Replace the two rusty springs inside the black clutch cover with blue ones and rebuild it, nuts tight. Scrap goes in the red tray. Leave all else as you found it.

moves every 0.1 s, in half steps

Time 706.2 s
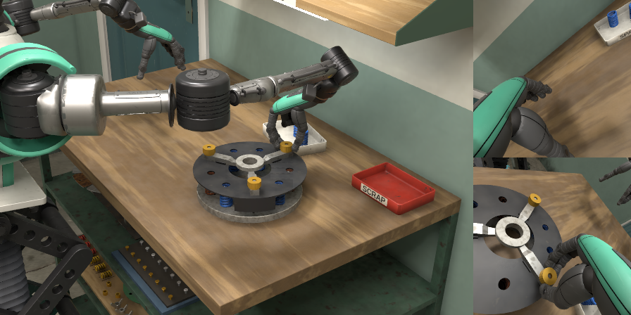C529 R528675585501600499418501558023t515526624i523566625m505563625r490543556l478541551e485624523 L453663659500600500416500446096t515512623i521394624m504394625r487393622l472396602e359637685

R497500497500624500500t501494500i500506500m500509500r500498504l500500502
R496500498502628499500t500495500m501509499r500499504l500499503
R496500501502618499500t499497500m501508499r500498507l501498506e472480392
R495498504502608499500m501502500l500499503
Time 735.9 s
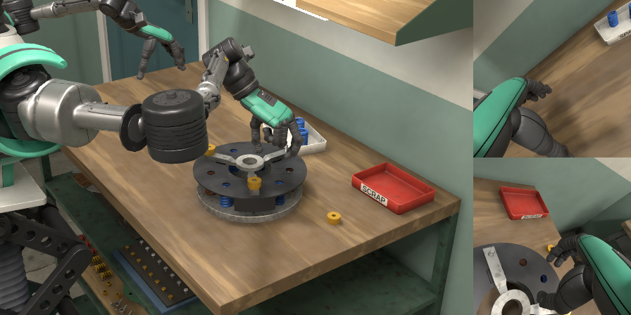C529 R517666564501600501592499461048t515515624i524578625m506578625r490541565l478539559e478616489 L453663659500600500416500446096t515512623i521394624m504394625r487393622l472396602e359636686

R386500565498578501500e538468629
R389502562497576503500e525460632
R401500557497570503500e512454620
R415502548497562503500e500456603
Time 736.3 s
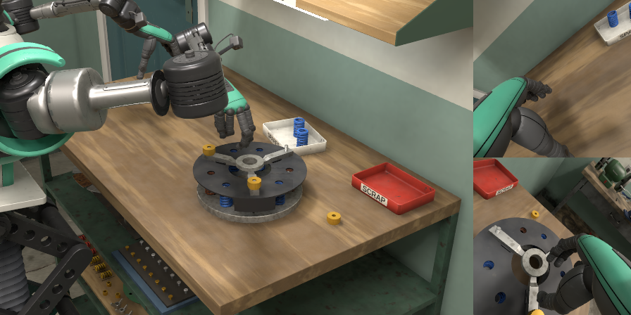C529 R496666576501600501561500421048t515515624i524578625m506578625r490540566l479539560e483608513 L453663659500600500416500446096t515512623i521394624m504394625r487393622l472396602e359636686

R434508537497548503500e493466578 Le500498500
R451510526500534503500e490472559
R471514512500518503500e495488531
Le502506499
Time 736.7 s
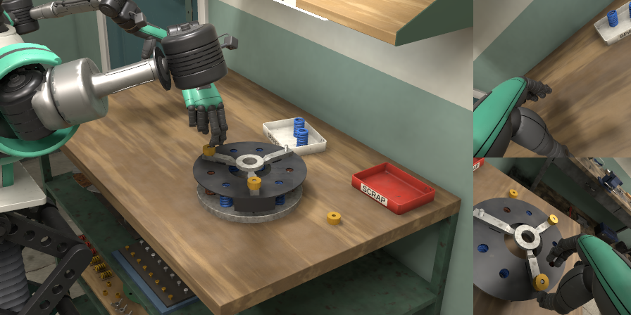C529 R486668582501600500538499408048t515515624i524578625m506578625r490540566l479539560e482603525 L453663659500600500416500446096t515512623i521394624m504394625r487393622l472396602e359636686

hold
hold
hold
R496510501t500505500i499496500m501496500e498496504
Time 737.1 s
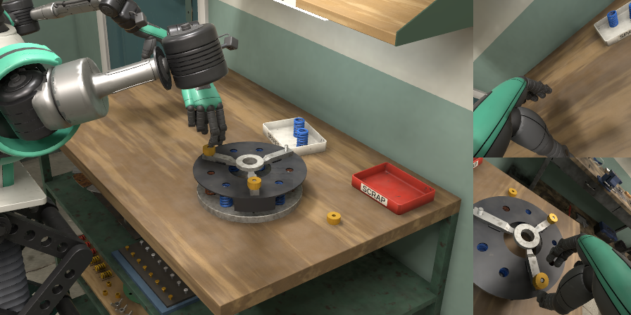C529 R486668582500600500538500408048t515515624i524578625m506578625r490540566l479539560e482603525 L453663659500600500416500446096t515512623i521394624m504394625r487393622l472396602e359636685

R494522500e498496507
R494530500t500505500i500496500e498496510
R497528500t500504500i500496500m500496500e498496510
R499524498t500504500i500496500m500496500e498496507
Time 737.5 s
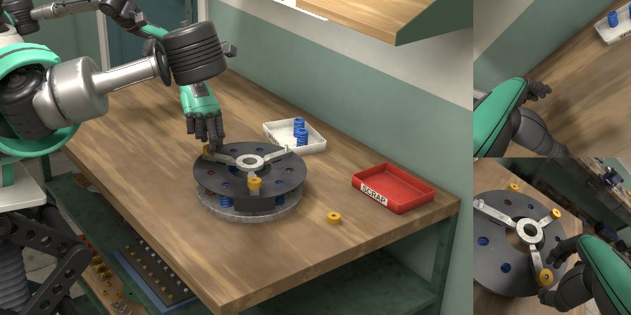C529 R485673582500600500538500408038t515520624i524573625m507573625r490540566l479539560e482602527 L453663659500600500416500446096t515512623i521394624m504394625r487393622l472396602e359636685

R499516498t500504500i500496500e497492505
R500508500t500504500i500496500m500496500e495488507
Rt500504500i500496500m500496500e492480507
Rt500504500i500496500
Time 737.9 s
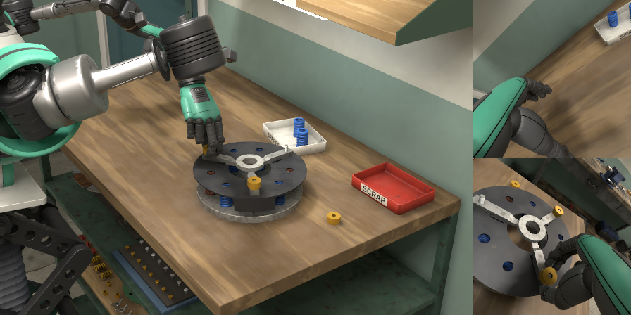C529 R485675582500600500538500408028t515525624i524568625m507568625r490540566l479539560e481600528 L453662659500600500416500446096t515512623i521394624m504394625r487393622l472396602e359636685

R499500498500498500500t500504500i500496500m500496500e494484502
R499498498500494500500t500504500i500496500m500496500e493482504
R500498500500492500500t500499500i500496500m500496501e494484500
R500500500500484500500t500504499i500499500m500499500e496488495
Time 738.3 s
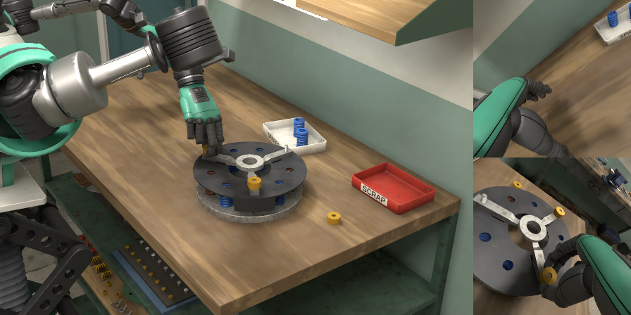C529 R485675582500600500541500409022t515527625i524564625m507565625r490540566l479539560e480597529 L453663659500600500416500446096t515512623i521394624m504394625r487393622l472396602e359636685

R500500500500470500500t501513496i499496498m499496498r500500498l500500498
R500500500501436502500t502521493i498492497m499492496r500500497
R499498498500404503500t501523493i498490497m499491496l501500497
R499498498501386502500m500491496r500500497
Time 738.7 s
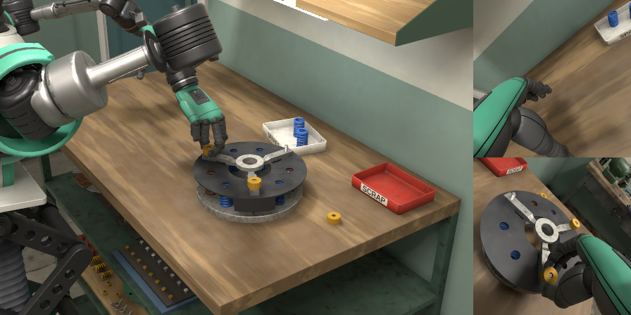C529 R485676583500600500574500433019t516530624i523564625m506564625r490540563l479539558e480595523 L453663659500600500416500446096t515512623i521394624m504394625r487393622l472396602e359637685

R500500497501382502500i499490497r500500497l501500498
R499500498501380502500t500520493l500500498
R497500500501380502500r500500497l500500498e494558365
R497502500501380502500e484584354
